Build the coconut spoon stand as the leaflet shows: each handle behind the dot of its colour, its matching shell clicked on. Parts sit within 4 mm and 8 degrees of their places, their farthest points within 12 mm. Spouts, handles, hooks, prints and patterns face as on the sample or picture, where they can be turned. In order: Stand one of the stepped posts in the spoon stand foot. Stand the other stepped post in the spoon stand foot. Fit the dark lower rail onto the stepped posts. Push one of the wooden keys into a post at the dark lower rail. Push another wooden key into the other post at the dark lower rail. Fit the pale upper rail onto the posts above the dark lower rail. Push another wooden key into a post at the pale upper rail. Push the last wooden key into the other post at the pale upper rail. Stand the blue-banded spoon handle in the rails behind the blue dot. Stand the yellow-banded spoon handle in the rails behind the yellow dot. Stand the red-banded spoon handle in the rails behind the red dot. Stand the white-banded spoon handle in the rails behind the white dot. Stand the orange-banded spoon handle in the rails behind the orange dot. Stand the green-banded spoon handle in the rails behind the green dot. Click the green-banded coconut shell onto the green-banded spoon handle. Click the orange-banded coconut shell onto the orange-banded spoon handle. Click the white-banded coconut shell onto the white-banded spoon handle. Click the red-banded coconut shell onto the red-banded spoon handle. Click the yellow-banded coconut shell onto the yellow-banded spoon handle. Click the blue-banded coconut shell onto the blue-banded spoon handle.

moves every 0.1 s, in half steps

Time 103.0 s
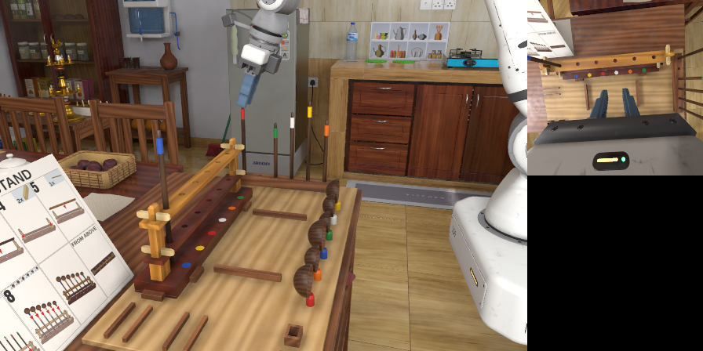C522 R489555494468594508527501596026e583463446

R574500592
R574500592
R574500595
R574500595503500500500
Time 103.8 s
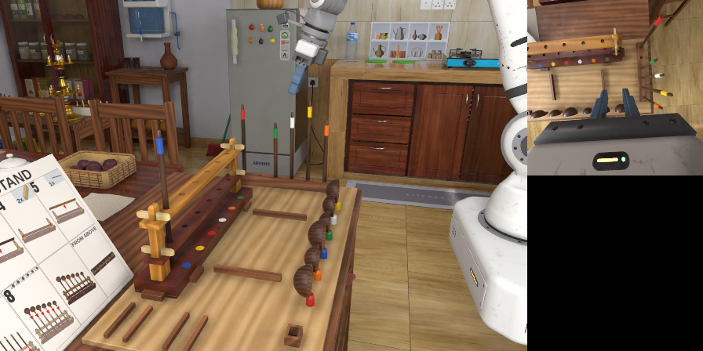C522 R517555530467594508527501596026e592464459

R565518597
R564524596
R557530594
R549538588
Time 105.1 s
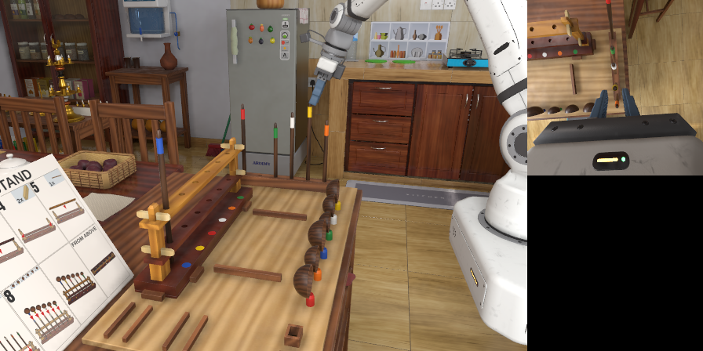C522 R533570560467594509527500596026e591473479

R478558506
R480554504
R484542506
R493524504
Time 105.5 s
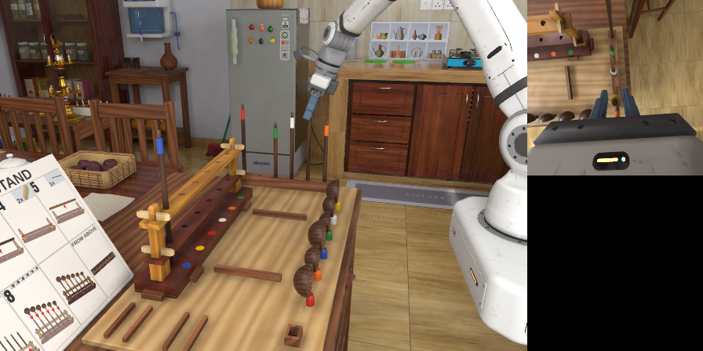C522 R529580561467594509527500596026e587478484

hold
hold
R500498500501500501474
R500500500
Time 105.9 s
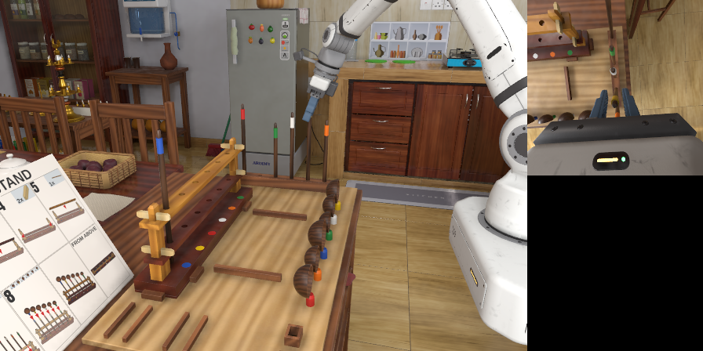C522 R529581561467594509527500596025e587478484

R500500500500500500500
hold
hold
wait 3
R500484500
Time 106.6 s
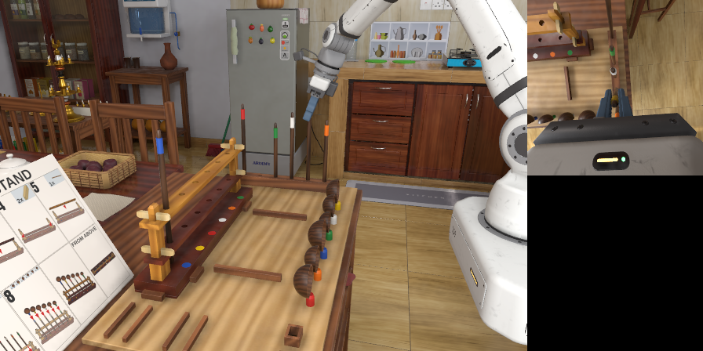C522 R529581561467594509527500596011e587478484

R500466500
R500448497
R495440488
R478440466
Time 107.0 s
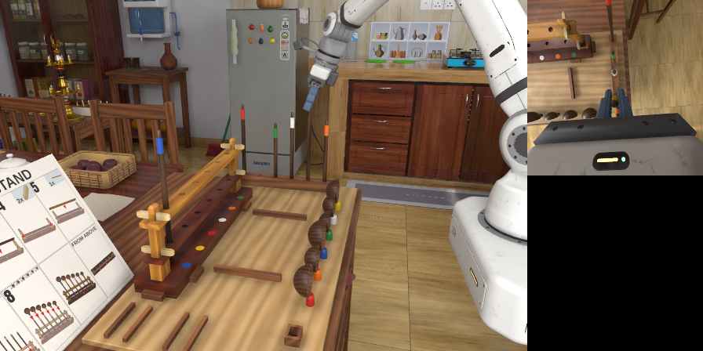C522 R528572561467594509527500596011e588475481

R458442441
R445448420
R439454413
R437456411
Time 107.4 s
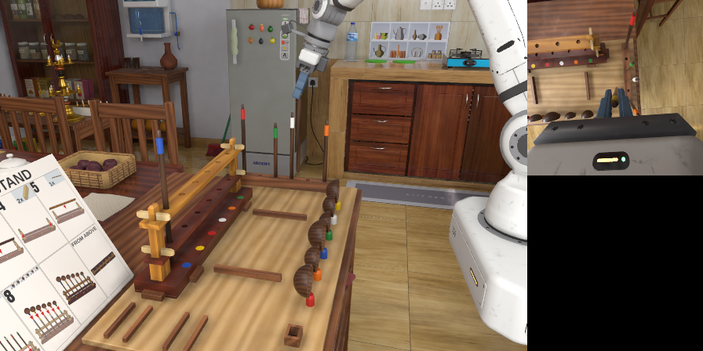C522 R519561546467594509527500596011e588469470

R436458410
R436458410
R436460410499500501500
R434462411
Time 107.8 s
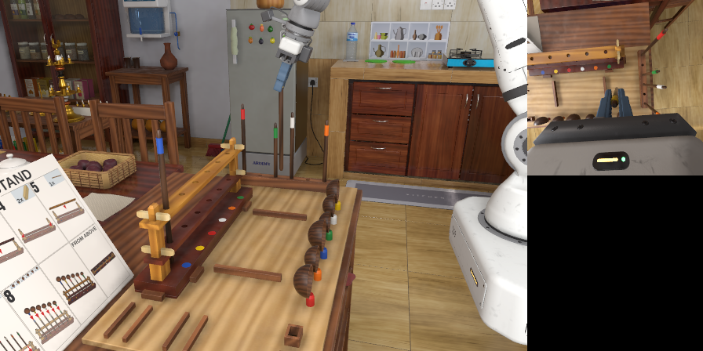C522 R506553528467594509527500596011e587465459

R433464410
R430466409
R429468411
R427470412
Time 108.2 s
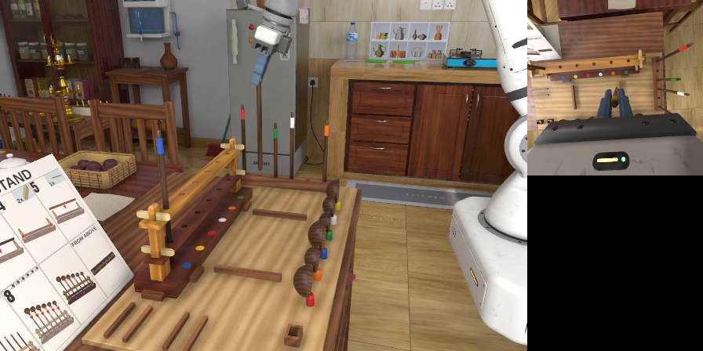C522 R493547512467594509527500596011e584464452

R426472413
R425474412
R423478413
R422480415
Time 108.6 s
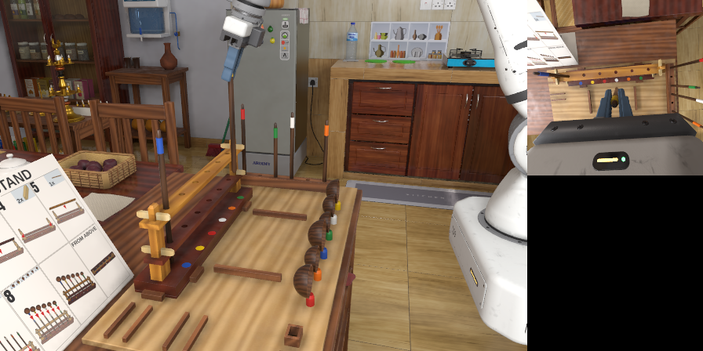C522 R477541492468594509527500596011e579465447

R421482417
R423484419499500501500
R427486423
R444490443
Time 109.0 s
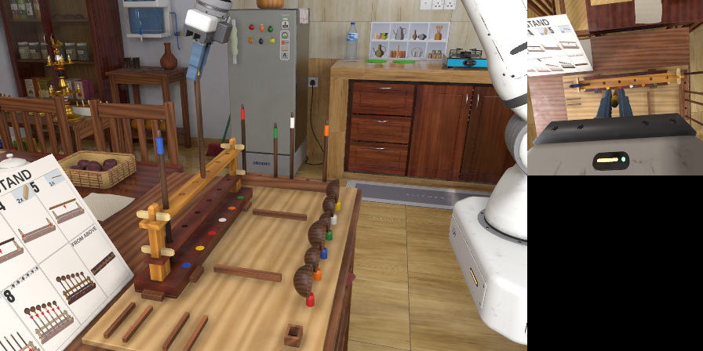C522 R461538475468594509527501596011e569469443

R463494464
R483496483
hold
hold
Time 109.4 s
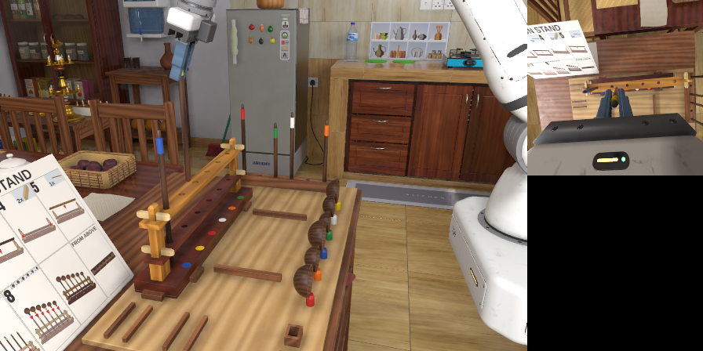C522 R456537470467594508527501596011e566471441

hold
hold
R494504490
R486508481499500499500
R481516479
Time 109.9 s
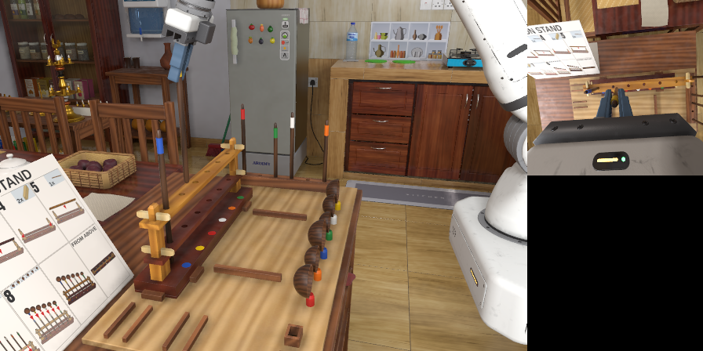C522 R455538468468594508527501596011e565471441

R484522482
R492528491
R499530496
R501532499
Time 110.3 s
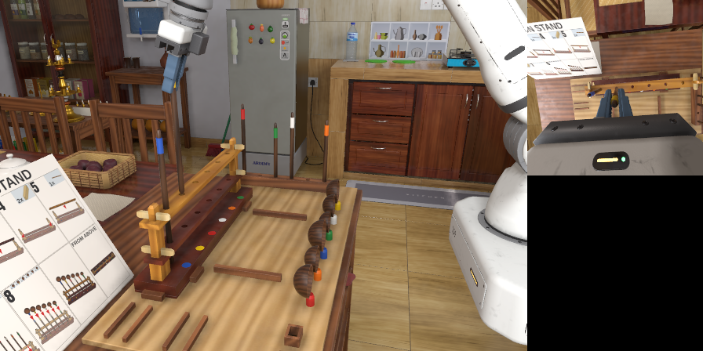C522 R453543466468594508527501596011e562473441

R500538500
R500556500
R500572500
R501576499
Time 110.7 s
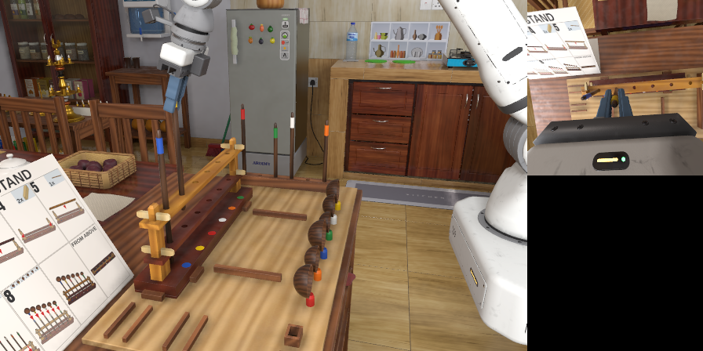C522 R453554466468594508527501596011e560474441

R501568499
R501564499
R500564500
R500554500
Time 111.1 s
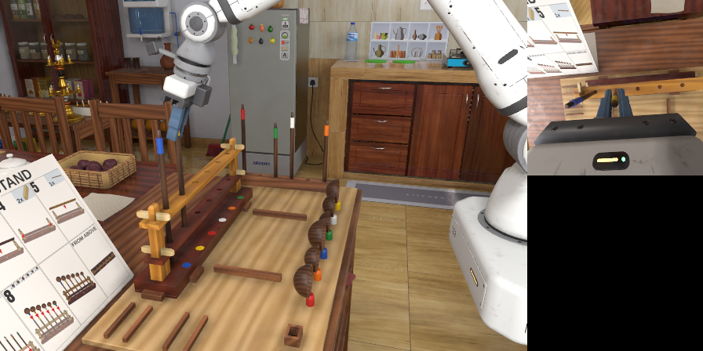C522 R453568466468594508527501596011e557477442

R500538500
R501520499
hold
hold
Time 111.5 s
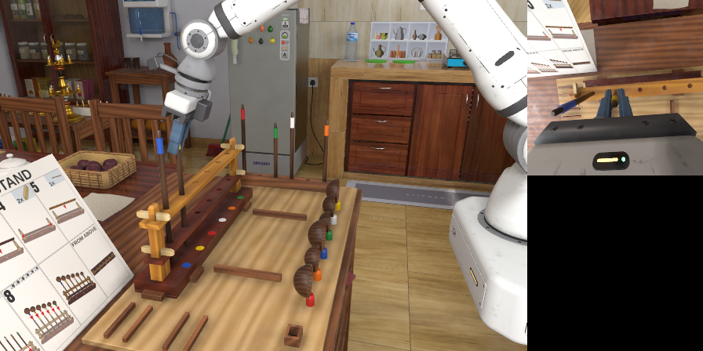C522 R453573465468594508527501596011e555478442

hold
hold
hold
R501498501
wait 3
R500504500
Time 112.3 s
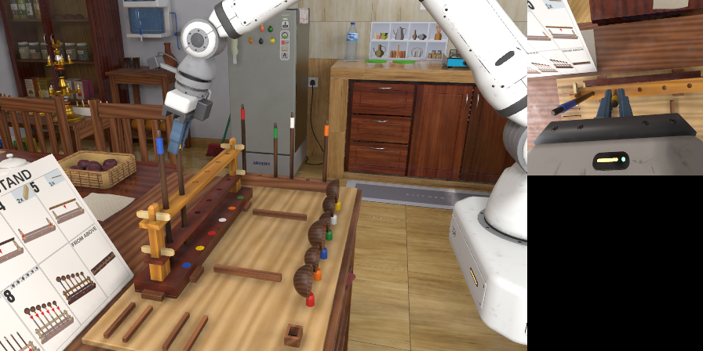C522 R453573466468594508527501596011e555478442

R499508501501500501511
hold
R500502500
hold
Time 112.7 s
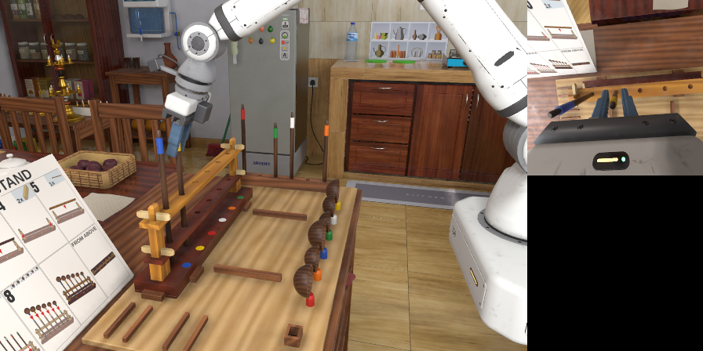C522 R453574466467594508527501596022e555478442

hold
hold
R506484498
R511468498
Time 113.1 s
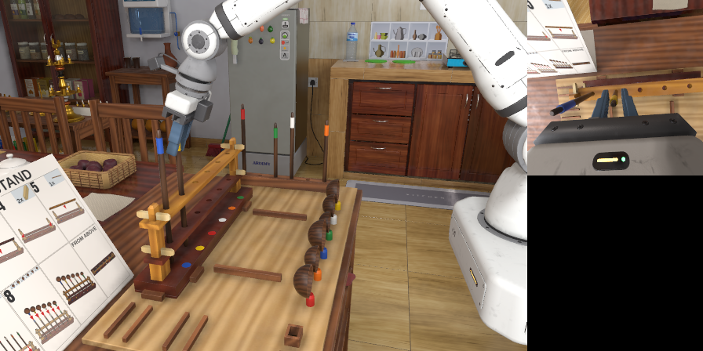C522 R453572465467594508527501596022e556478442

R520444496
R526434496
R526438511
R525452534500500500504
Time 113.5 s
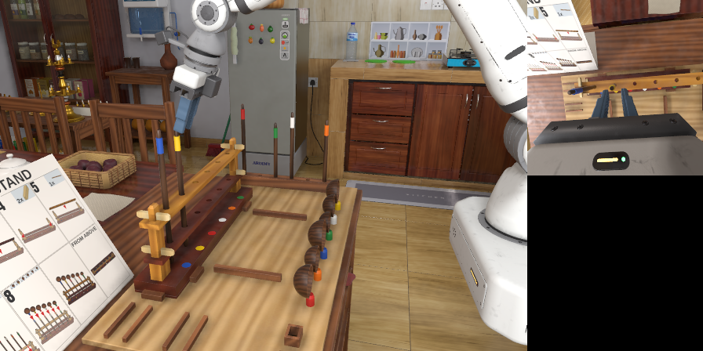C522 R458560466467594508527501596022e562472441

R524466569
R527474594
R530480609
R529482614
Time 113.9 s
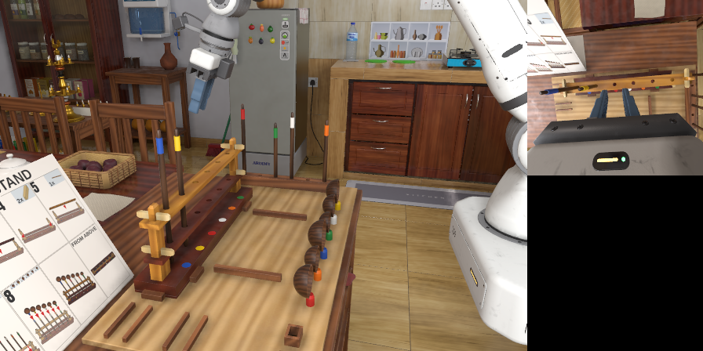C522 R463555485467594508527501596026e566471447

R529484614
R529490614
R530494615
R528498616
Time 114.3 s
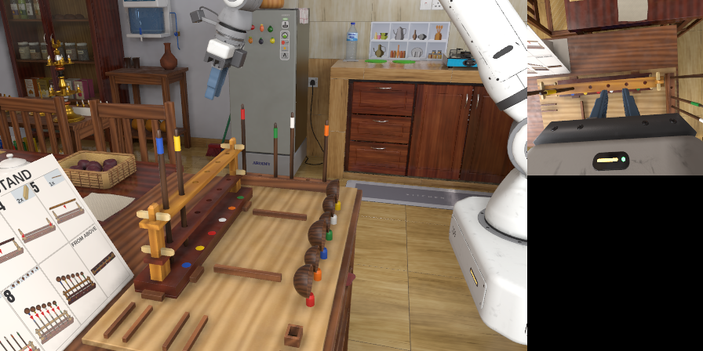C522 R469553509467594508527501596026e567474456

R530504615
R529510614
R529516614
R529520614
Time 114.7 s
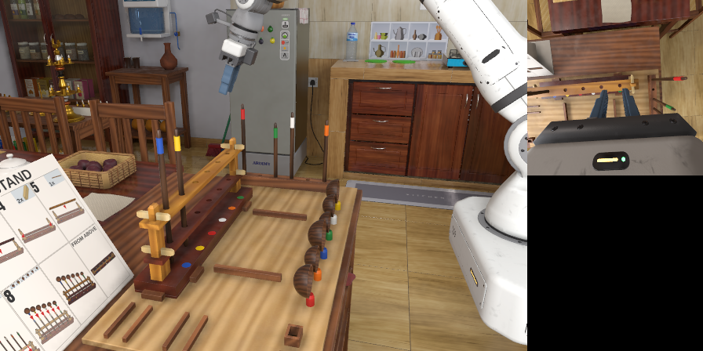C522 R475556532467594508527502596026e566479468

R529526614501500499500
R529530611
R527536609
R528540606500500500500
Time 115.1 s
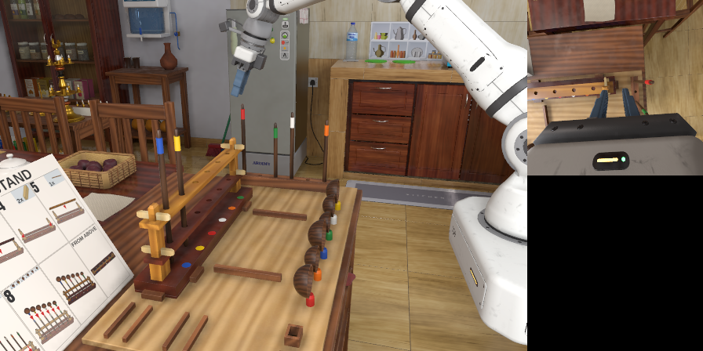C522 R480562555467594508527501596026e564489482

R526544602
R524544594
R520534571
R513522548
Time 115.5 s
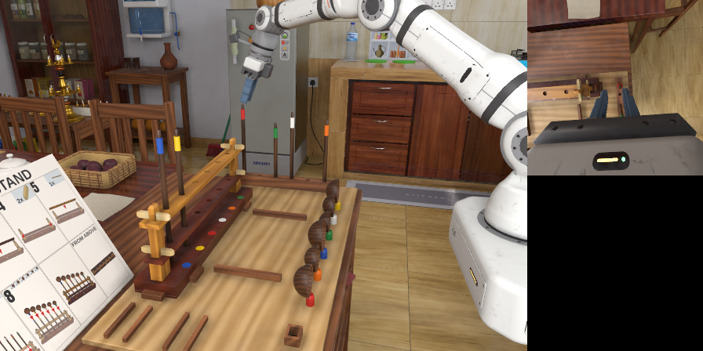C522 R485570572467594507526502596026e563503494

R504508520
R501504507
R500500500
hold
hold
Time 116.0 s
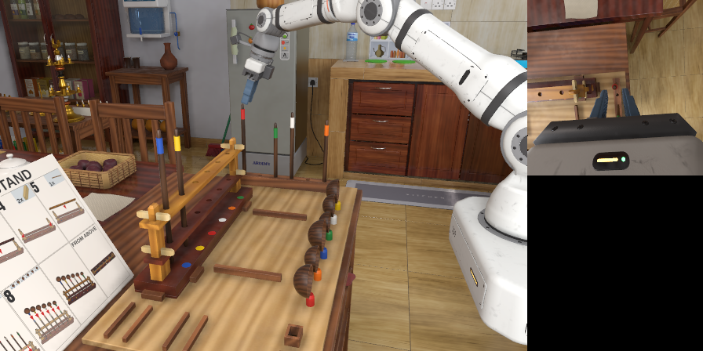C522 R485571573467594508527501596026e563506496

R496514501
R491532502
R484550503
R481556503
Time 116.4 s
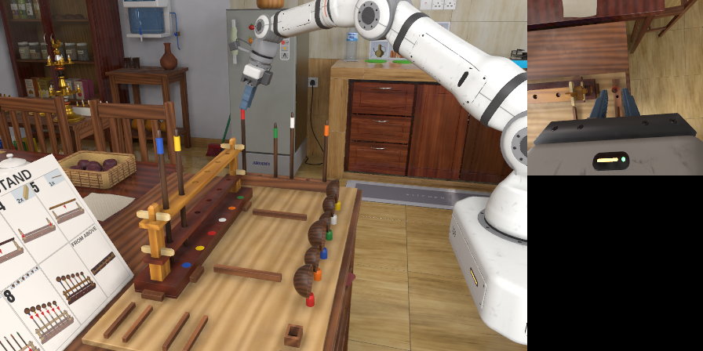C522 R484575574467594508527501596026e562509497

R483552505
R486542505
R491524502
hold
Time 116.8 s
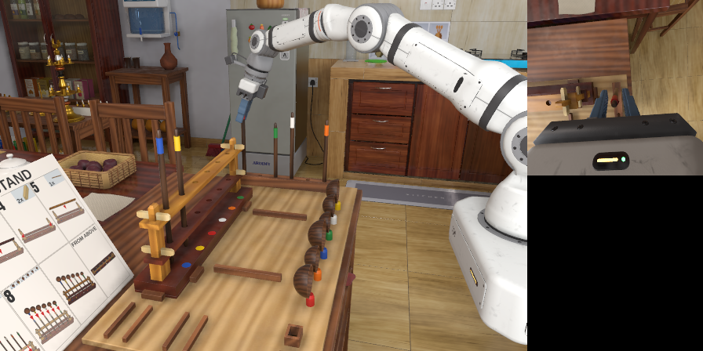C522 R481585574467594508527501596026e559515499

hold
R500500500500500500474
R500500500
hold
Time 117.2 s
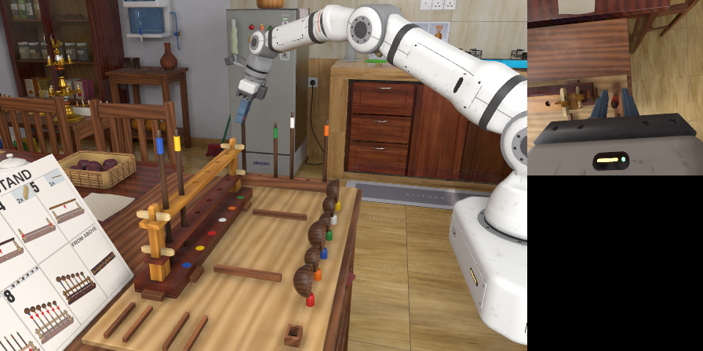C522 R480586574467594508527501596024e559515499

hold
hold
hold
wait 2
R500484500
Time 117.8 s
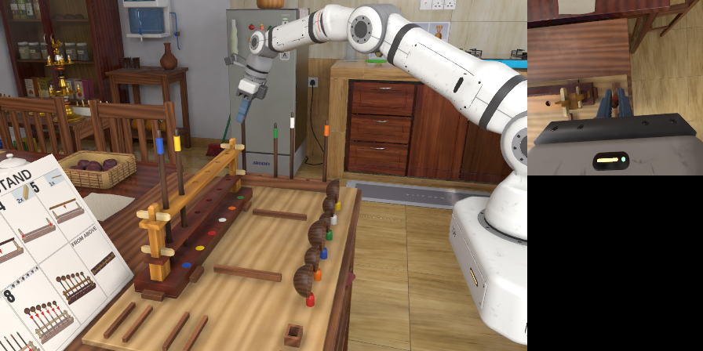C522 R481585574467594508527501596011e559515499

R501466499
R503442495
R506428486
R516416464
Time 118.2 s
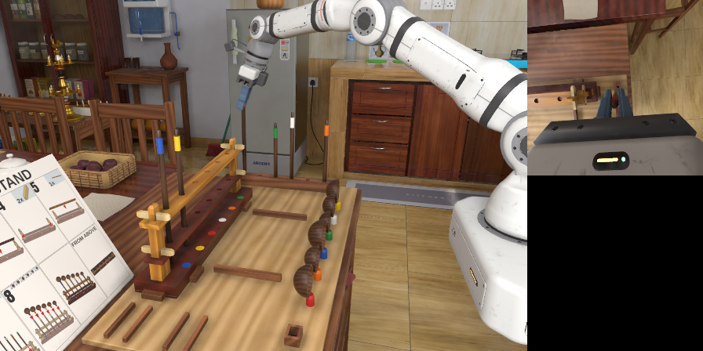C522 R481576573467594508527501596011e560511497

R529416442
R536416426
R536420417
R534426411
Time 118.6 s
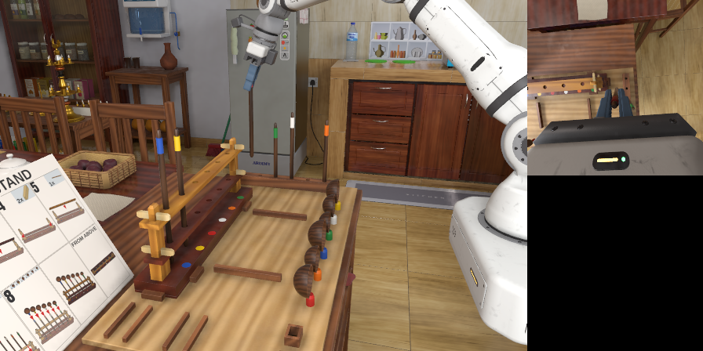C522 R488557558467594508527501596011e568490485

R532430407
R526434402
R519442398
R508454391
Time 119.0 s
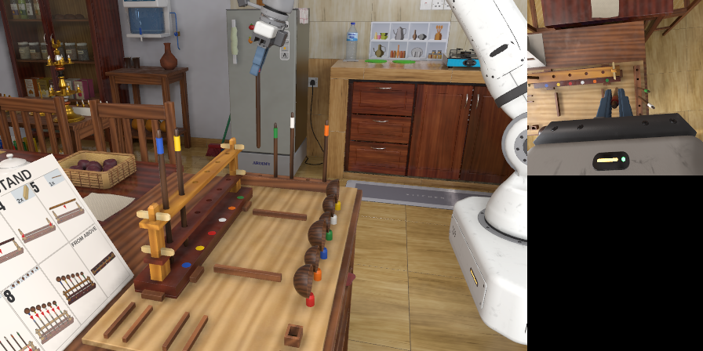C522 R493544538467594508527501596011e577474469

R497468388
R480482387
R464494390
R447500395
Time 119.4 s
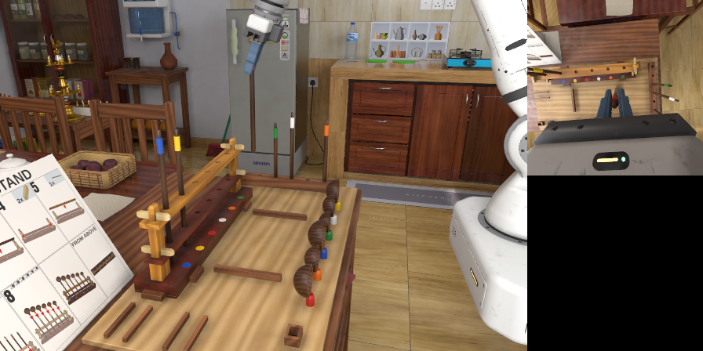C522 R488541515468594508527501596011e581466456

R434500401
R422498409
R417498416
R415500423
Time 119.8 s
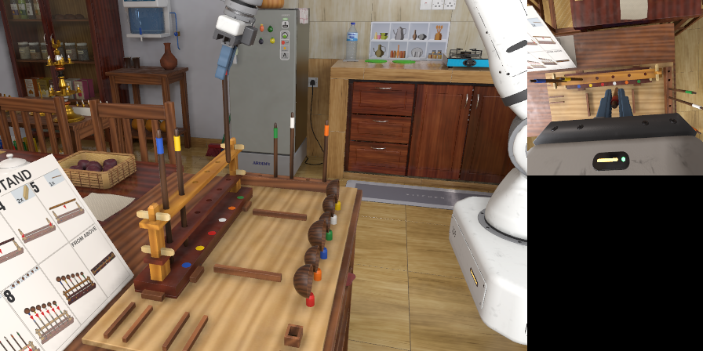C522 R472541497468594508527501596011e575467450

R418500431
R435500448
R458500468
R481498485
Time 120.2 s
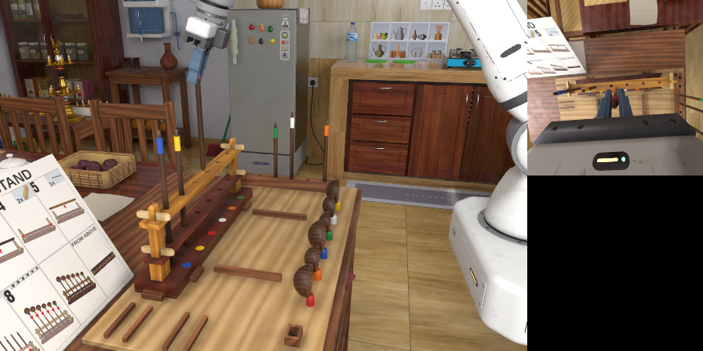C522 R461541487468594508527501596011e567471448

hold
R500500500
hold
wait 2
R494502490
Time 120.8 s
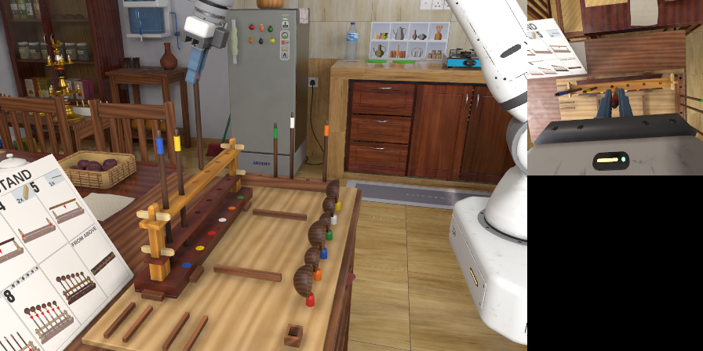C522 R460541487468594508527501596011e566472448

R486508481499500499500
R482516476
R484522482
R492524491
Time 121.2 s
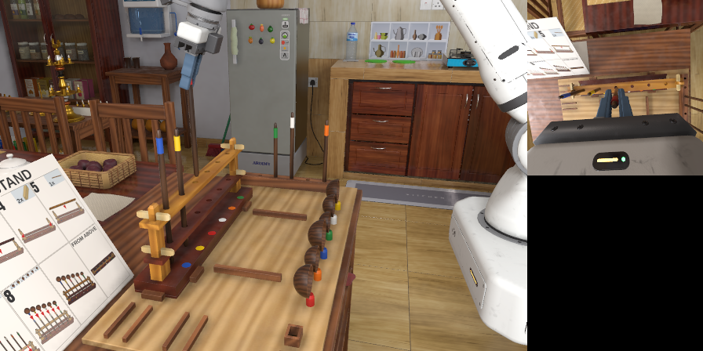C522 R457544483469595508527501596011e564473447

R499528496
R500534497
R500540500
R500556500
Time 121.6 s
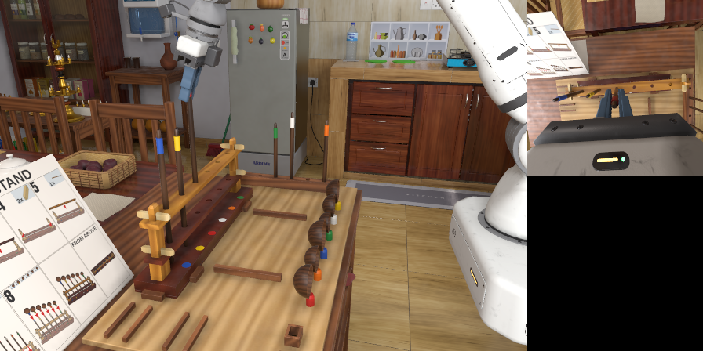C522 R457551482468595507527501596011e562474447

R501572499
R501574499
R501568499
R500564500
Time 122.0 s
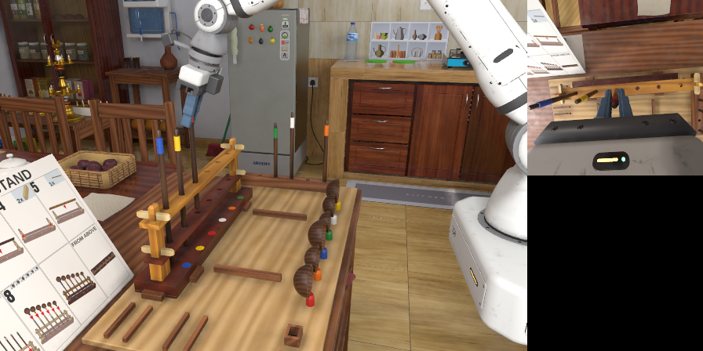C522 R457565482469595507527501596011e559476449

R500564500
R500554500
R500540500
R501518501
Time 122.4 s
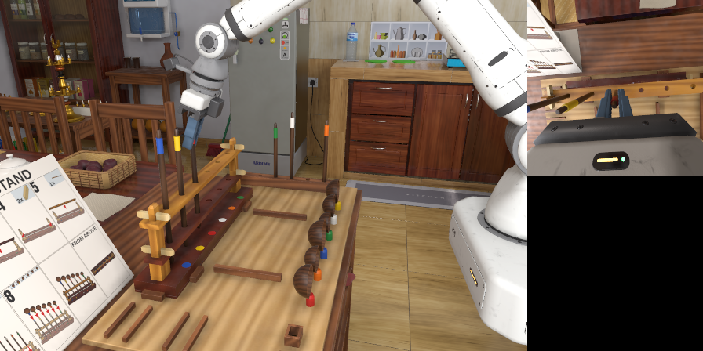C522 R457576482468595508527501596011e556479450

hold
hold
R501500499
hold
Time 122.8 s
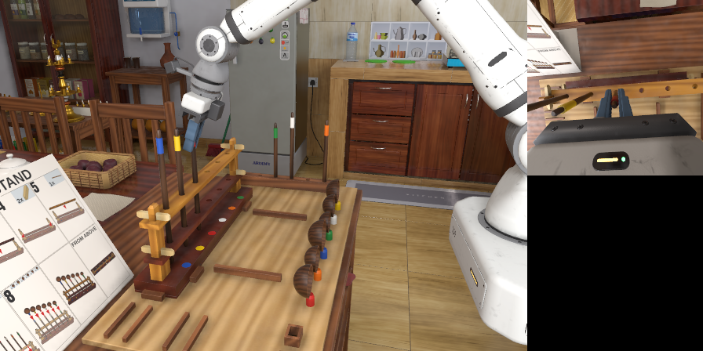C522 R458577482468595508527501596011e556479450

R500502500
R500506500
R499506499501500501511
R499504499
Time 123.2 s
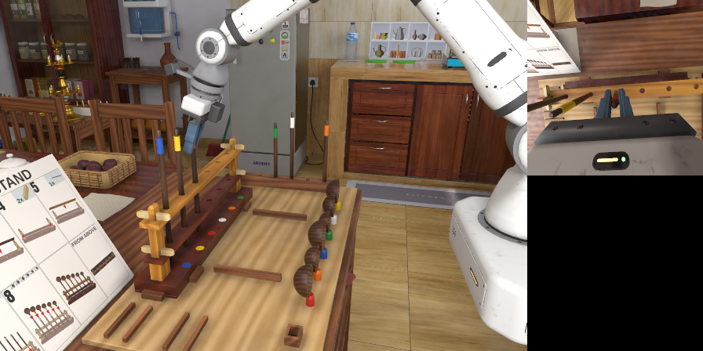C522 R457578482468594508527501596017e555480450

hold
hold
hold
hold
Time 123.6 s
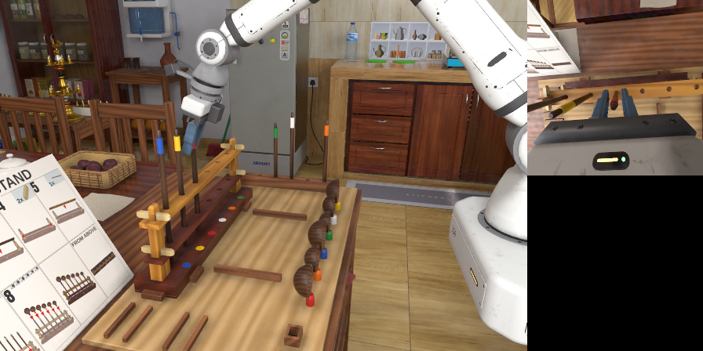C522 R457578482468594508527501596022e555480450

R507484499
R511468498
R520444496
R526434496
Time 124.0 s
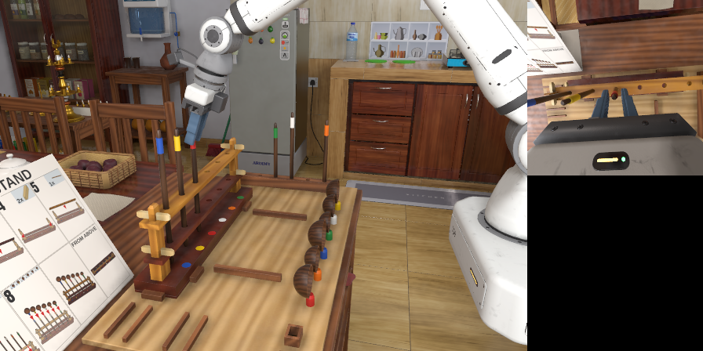C522 R460571482468594508527501596022e559477449

R532440509
R538458528500500500504
R550476557
R562488579
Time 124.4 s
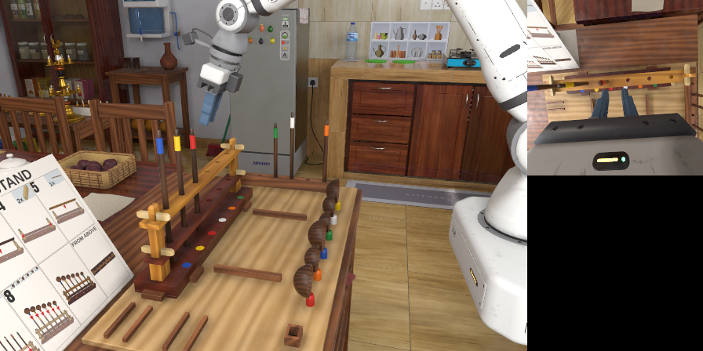C522 R468563489467594508527501596026e566472449

R571494592
R571498595
R569498596
R569500596
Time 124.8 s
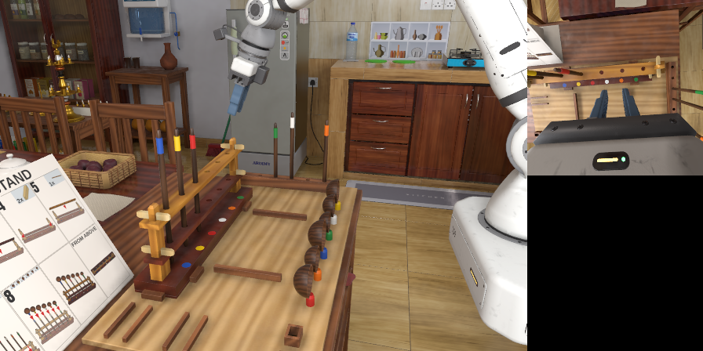C522 R482562509467594508527501596026e573470456

R571498598
R571500595
R571502595
R569506596
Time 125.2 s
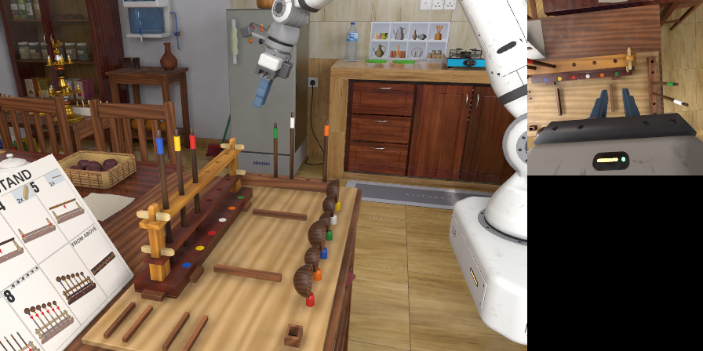C522 R497563528467594508527501596026e579470463

R569510596
R571516595
R569520593
R568528592
